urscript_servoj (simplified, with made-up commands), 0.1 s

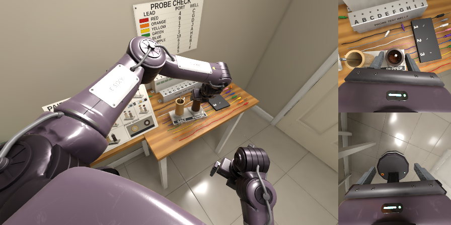R joints -2 2 -30 117 0 -114 30, 371 -57 90, 0 0 -100, 0 -100 0, 110. L joints 95 14 -123 60 -64 -14 1, 689 227 128, 41 37 -83, 67 -74 0, 60. Torso joints 790. Base. Head 33 49. Camera 121 43 677, 54 36 -76, 55 -84 0
right: servoj([-0.0424, 0.0262, -0.5151, 2.0466, 0.0004, -1.9956, 0.5152])
right: rq_move(0)
left: servoj([1.6588, 0.2495, -2.1522, 1.0440, -1.1218, -0.2486, 0.0139])
left: rq_move(116)
set_torso([0.790])
set_base([0.000, 0.000, 0.0000])
set_head([0.5788, 0.8585])

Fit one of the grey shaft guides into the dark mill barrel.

right: servoj([-0.0431, 0.0266, -0.5153, 2.0475, 0.0004, -1.9955, 0.5155])
left: servoj([1.6733, 0.2571, -2.1439, 1.0738, -1.1396, -0.2547, 0.0289])
set_base([0.000, 0.000, -0.0002])
